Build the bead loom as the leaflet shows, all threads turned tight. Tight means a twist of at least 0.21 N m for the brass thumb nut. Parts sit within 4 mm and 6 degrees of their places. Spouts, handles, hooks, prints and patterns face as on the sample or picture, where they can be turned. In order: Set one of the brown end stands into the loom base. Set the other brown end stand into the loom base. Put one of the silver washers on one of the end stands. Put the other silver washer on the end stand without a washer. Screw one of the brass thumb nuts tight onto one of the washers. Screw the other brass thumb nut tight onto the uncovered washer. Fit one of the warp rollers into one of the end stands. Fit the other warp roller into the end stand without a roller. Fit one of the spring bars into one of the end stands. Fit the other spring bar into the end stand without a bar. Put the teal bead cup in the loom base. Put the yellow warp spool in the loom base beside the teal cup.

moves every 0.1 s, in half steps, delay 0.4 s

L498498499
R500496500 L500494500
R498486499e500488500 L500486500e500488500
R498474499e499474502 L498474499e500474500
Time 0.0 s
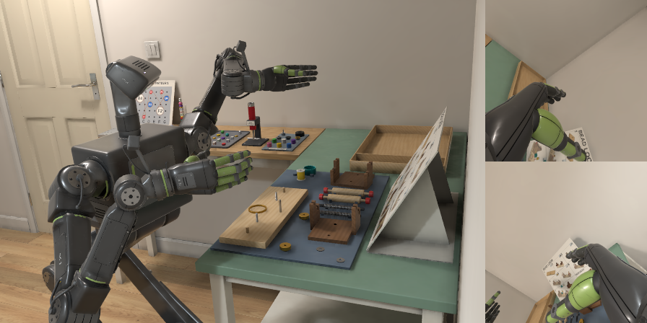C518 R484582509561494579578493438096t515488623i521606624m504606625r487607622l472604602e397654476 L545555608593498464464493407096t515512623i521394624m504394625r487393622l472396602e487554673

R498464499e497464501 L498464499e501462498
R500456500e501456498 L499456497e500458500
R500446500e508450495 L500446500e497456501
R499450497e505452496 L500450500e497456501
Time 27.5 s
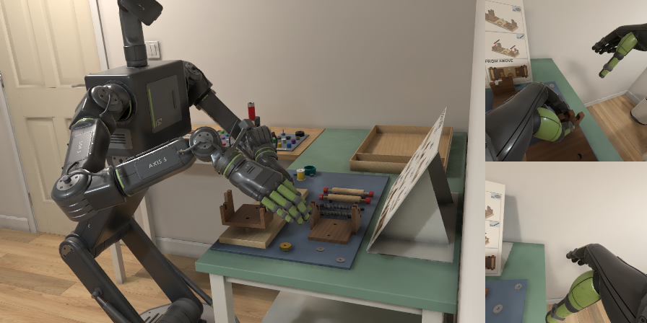C518 R516608488546588511561477424096t515488623i521606624m504606625r487607622l472604602e405593494 L507625534460567438416501554005t515465625i520445625m504445625r487447622l472448609e499619650

L498506503
L498506503
L501508503
L499508502
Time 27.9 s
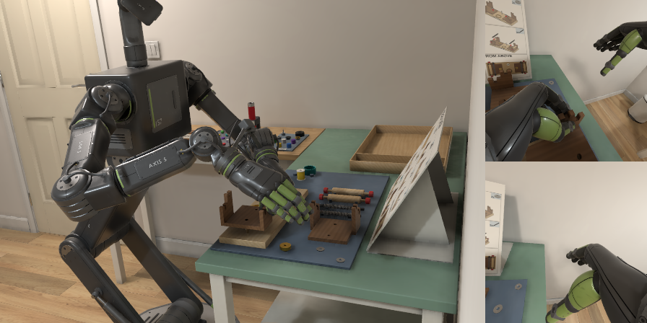C518 R516608488546588511561477424096t515488623i521606624m504606625r487607622l472604602e405593494 L506627534458566438416498554005t515465625i520445625m504445625r487447622l472448609e499620650

L499508502
L498508503
L498506503
L499506502
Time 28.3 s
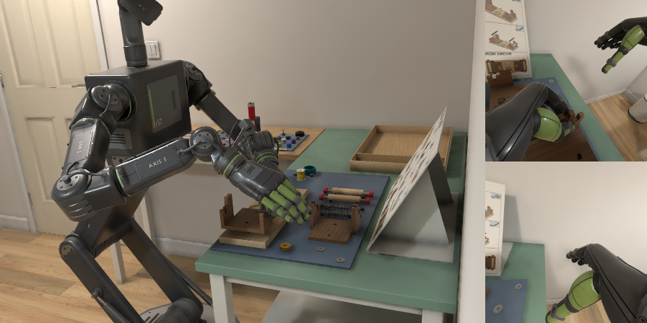C518 R516608488546588511561477424096t515488623i521606624m504606625r487607622l472604602e405593494 L506629534458566438416498554005t515465625i520445625m504445625r487447622l472448609e498620651

L499508502
L499508502
L501506503
L500504504
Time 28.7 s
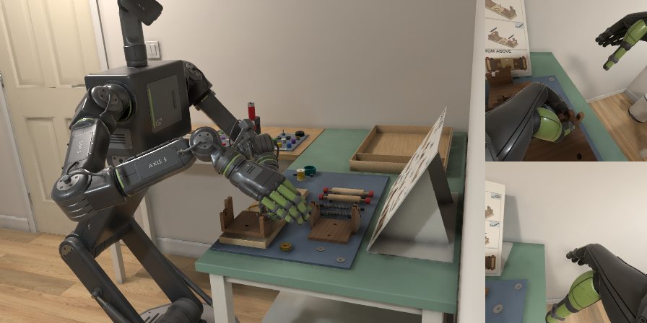C518 R516608488546588511561477424096t515488623i521606624m504606625r487607622l472604602e405593494 L506631534458566438416498554005t515465625i520445625m504445625r487447622l472448609e498621651

hold
L499498502
hold
hold
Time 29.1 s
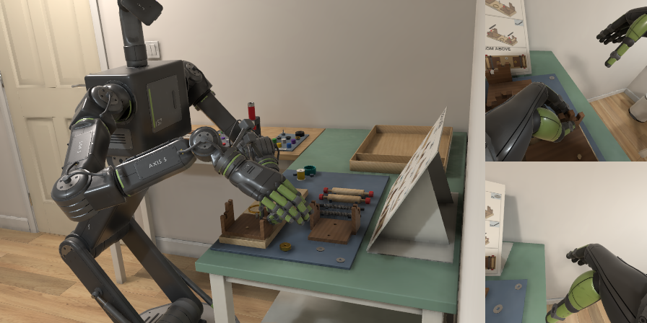C518 R516608488546588511561477424096t515488623i521606624m504606625r487607622l472604602e405593494 L506633534458566438416498554005t515465625i520445625m504445625r487447622l472448609e497622651

Lt500488496i500506498m500502499r501503499
Lt500499500i500500501m500501500r500501500
Lt500502500i500498500m500498500r500498500l500498500
Lt500504500i500496500m500495500r500496500l500495500
Lt500509499i500489500m500493499r500483501l500484500
Li500490499m500490500r500487500l500486500
Lt500504499i501493499r500492499
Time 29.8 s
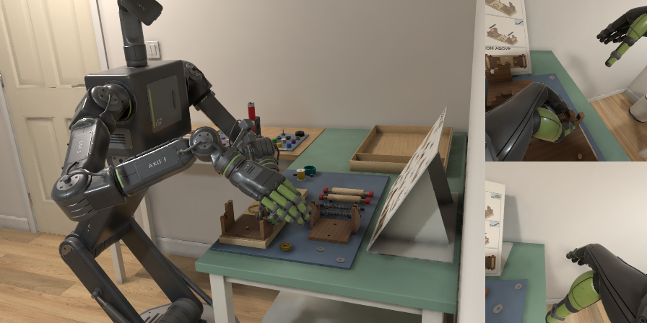C518 R516608488546588511561477424096t515488623i521606624m504606625r487607622l472604602e405593494 L506634534458566438416498554007t515467625i520444626m504445625r487447622l472448609e497622651

Ll500496500
Lt500498500i501500500
hold
hold
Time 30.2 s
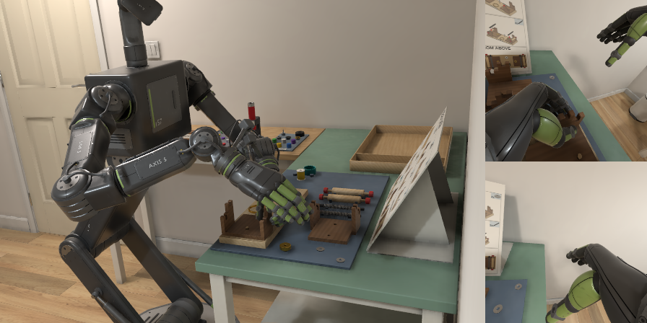C518 R516608488546588511561478424096t515488623i521606624m504606625r487607622l472604602e405593494 L506634534458566438416498554024t515474624i520434625m504436625r487433622l472433609e497622651

hold
L504480509t500501500i500499500m500499500r500498500l500499500
L508460517
L514438523501500498500
L524426526504500498500i500499500e539466505
L552442523505500496500e545458504
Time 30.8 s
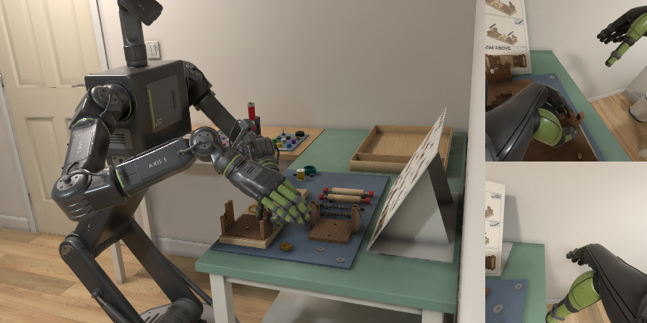C518 R516608488546588511561477424096t515488623i521606624m504606625r487607622l472604602e405593494 L506633534458566438416497554024t515473624i521434625m504433625r487434621l472431609e497622651

L581470517508498495500e539456501
L596492512508498495500e533458497
L600500510509498494500
L598504509509498494500
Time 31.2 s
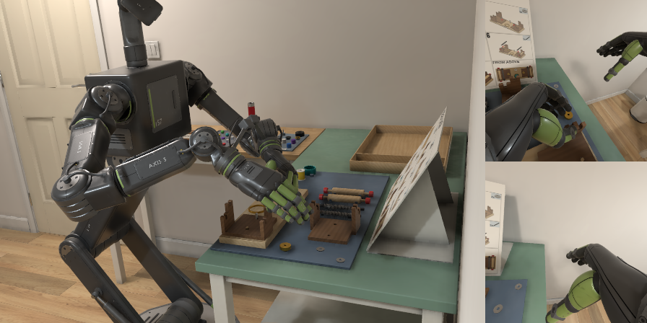C518 R516608488546588511561477424096t515488623i521606624m504606625r487607622l472604602e405593494 L511620538459568439416498554026t515474624i521433625m504432625r487432621l472430609e502617653

L596502508509498494500
L598504509509496494500
L598504509507496493500
L593510506507498493500
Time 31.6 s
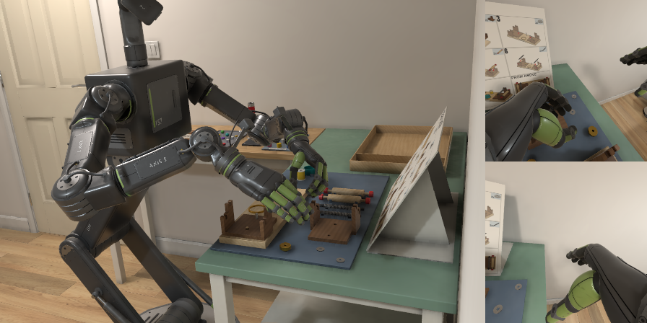C518 R516608488546588511561478424096t515488623i521606624m504606625r487607622l472604602e405593494 L532619540463573443415498553027t515474624i521432625m504432625r487432621l472430609e510608653

L585514503506498494500
L558522501505496496500
L530526497
L510516499
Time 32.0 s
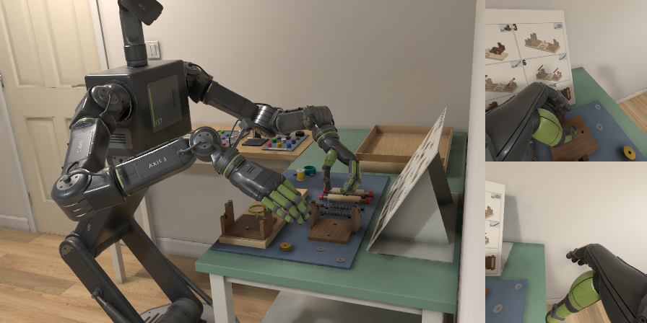C518 R516608488546588510561477424096t515488623i521606624m504606625r487607622l472604602e405593494 L554621542467578447414498551027t515474624i521432625m504432625r487432621l472430609e514600648

L502504504501500498500
hold
hold
L495510497
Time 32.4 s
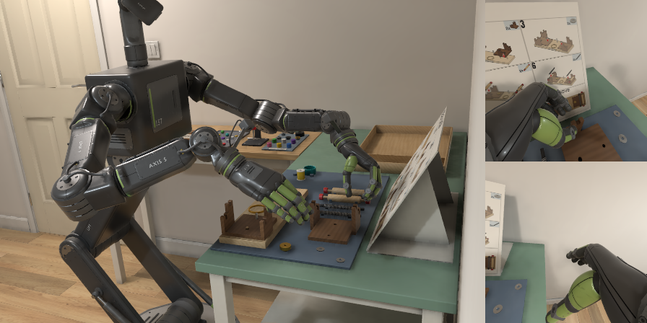C518 R516608488546588511561477424096t515488623i521606624m504606625r487607622l472604602e405593494 L565626541469580449413498550027t515474624i521432625m504432625r487432621l472430609e514595641

L493526493500498500500
L490542489
L490546489
L489542491
